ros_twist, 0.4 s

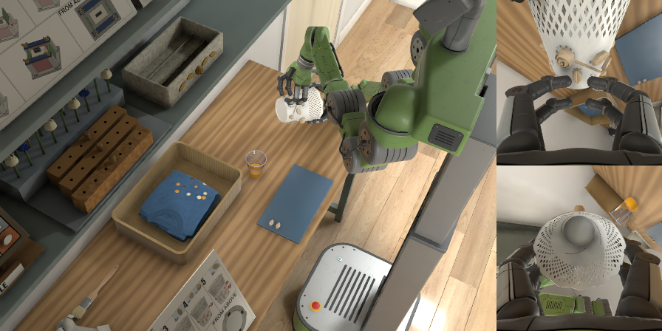R 437 -247 161, 57 81 14, -53 49 -69, 112, tips 18 -65 147, 18 64 147, -18 64 147, -18 -62 147. L 494 -161 230, 20 28 -94, -81 58 0, 20, tips 19 18 130, 18 -18 131, -18 -18 130, -18 18 130. Base. Camera -22 1138 1606, 28 -55 -78, -87 -49 3

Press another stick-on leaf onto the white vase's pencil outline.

right_twist: {linear: {x: 0.000, y: 0.000, z: 0.000}, angular: {x: 0.00, y: 0.00, z: 0.00}}
right_gripper: {position: 0.097}
right_thumb: {thumb_x: 0.000, thumb_y: 0.000, thumb_z: 0.000}
right_index: {index_x: 0.000, index_y: 0.000, index_z: 0.000}
right_middle: {middle_x: 0.000, middle_y: 0.000, middle_z: 0.000}
right_ring: {ring_x: 0.000, ring_y: 0.000, ring_z: 0.000}
left_twist: {linear: {x: 0.000, y: 0.001, z: -0.004}, angular: {x: 0.00, y: 0.00, z: 0.00}}
left_gripper: {position: 0.020}
left_thumb: {thumb_x: 0.000, thumb_y: 0.000, thumb_z: 0.000}
left_index: {index_x: 0.000, index_y: 0.000, index_z: 0.000}
left_middle: {middle_x: 0.000, middle_y: 0.000, middle_z: 0.000}
left_ring: {ring_x: 0.000, ring_y: 0.000, ring_z: 0.000}
cmd_vel: {linear: {x: 0.000, y: 0.000}, angular: {z: 0.000}}
